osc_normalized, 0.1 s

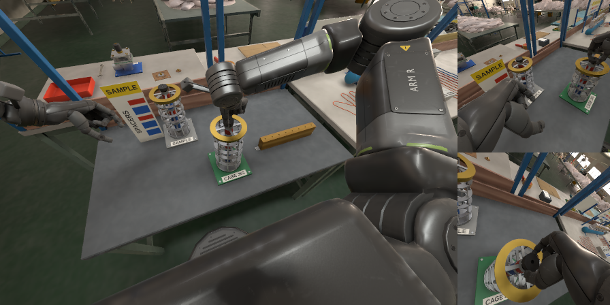R 447 -174 298, 0 1 -100, 80 -60 -1, 21, tips 14 22 124, 16 71 125, 7 45 63, -10 43 56, -22 41 51. L 483 182 341, -25 -44 -87, -87 50 0, 28, tips 15 -17 124, 15 -77 125, 6 -44 74, -10 -40 66, -22 -39 60. Base. Head -21 54. Camera 66 -26 682, 53 -21 -82, -36 -93 1

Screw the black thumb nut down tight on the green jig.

[0.000, 0.000, 0.000, -0.007, 0.000, -0.306, 0.89, 0.000, 0.000, 0.000, 0.000, 0.000, 0.000, 0.000, 0.000, 0.000, 0.000, 0.000, 0.000, 0.000, 0.000, 0.000, 0.000, 0.000, 0.000, 0.000, 0.000, 0.000, 0.41, 0.000, 0.000, 0.000, 0.000, 0.000, 0.000, 0.000, 0.000, 0.000, 0.000, 0.000, 0.000, 0.000, 0.000, 0.000, 0.000, 0.000, 0.000, 0.000, 0.000]
